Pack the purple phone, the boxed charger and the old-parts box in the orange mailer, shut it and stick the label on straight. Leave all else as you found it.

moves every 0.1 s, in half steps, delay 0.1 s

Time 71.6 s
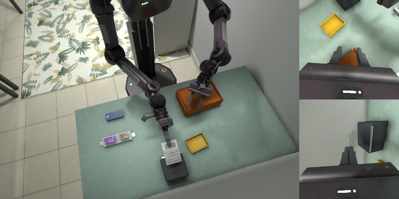C564 R505724301523531408492595530000e435695420 L540729355476582448410501544039e577676464

hold
hold
hold
R502498502
L502500504
hold
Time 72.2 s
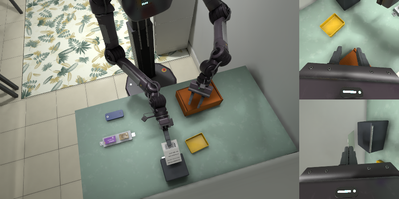C564 R505724301523531408492595530000e435695420 L540729355475582448410501544039e577676464

L500498502
hold
B500501501
B499508506
B497522517
B495536528
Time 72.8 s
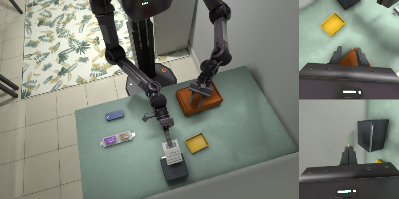C564 R508725302524531408492595530000e441695422 L543729356477582448410502543039e582676469

L513498511498500502500 B494546535
B493550538
B493547537
B494538530
B496526520
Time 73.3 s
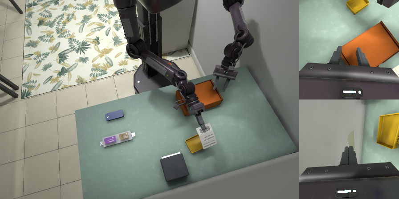C564 R557724325536531412487595528000e471695432 L584729383483581444405501530039e604676498

B499511509
hold
hold
hold
hold
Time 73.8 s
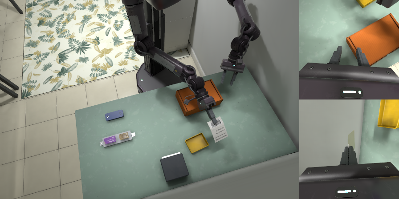C564 R562725327538531413487595529000e474695433 L588729386485582444404501528039e606676501

hold
hold
hold
hold
hold
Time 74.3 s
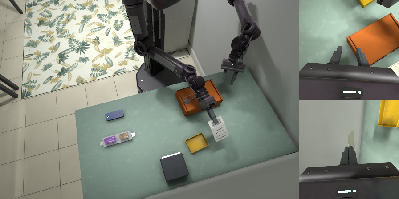C564 R564724329538531413487595528000e474695433 L589729387485582444404501528039e607676502

R497498514 L495506497500498498500
R494500529 L489514494501494496500
R489502551500502500500 L482510486504492493500
R488502569500504500500 L478500477504490491500
R484500585500504500500 L485484483502492492500
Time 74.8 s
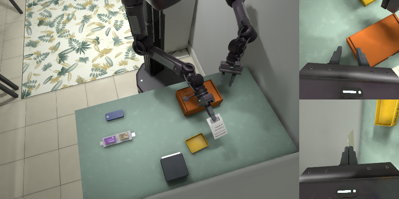C564 R563725334538531413487595528000e472697437 L587731385489583445403504525039e605677499

R482500594500506500500 L497472493501498496500
R483498599498506500500 L508474510497506504500
R483498599498504500500 L517486524496510509500
R482500596500504500500 L517500524496510509500
R482504594500506500500 L510508519497506505500
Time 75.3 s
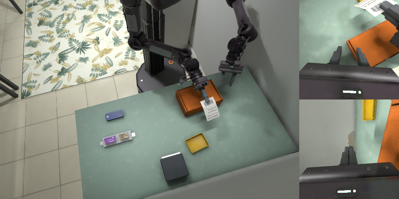C564 R557725362534531411489595529000e463702454 L588727385488582444404503526039e606676500

R482508586498506500500 L504508509
R482508574498504500500 L500502502500502500500
R487508552
R491506531500502500500 L498498502500500500500
R495502515
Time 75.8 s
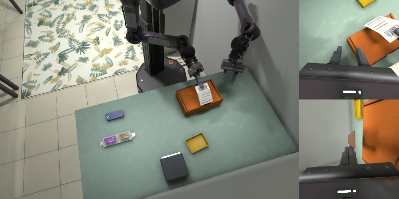C564 R553727382531531410490595529000e460702464 L589728387485582444404502528039e607676501

hold
hold
hold
hold
R497504504 L492500498
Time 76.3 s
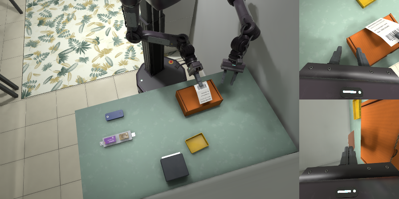C564 R553727383530531410490595529000e460702464 L589728387485582444404502528039e607676501

R497512505 L483502494
R496520509 L470506486
R496526511 L459510481
R493530513 L452510478
R493532515 L448512475
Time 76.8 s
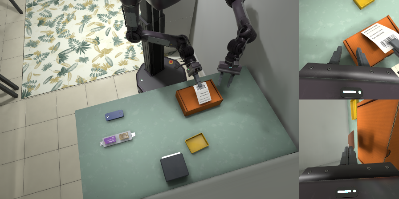C564 R553732385530531410490595529000e459702465 L582731383485582444404502528039e603677496

R495530515 L448512475e467508471
R495530513 L448514477
R496526511 L449518481
R496522511 L451522481
R496516509 L452524484
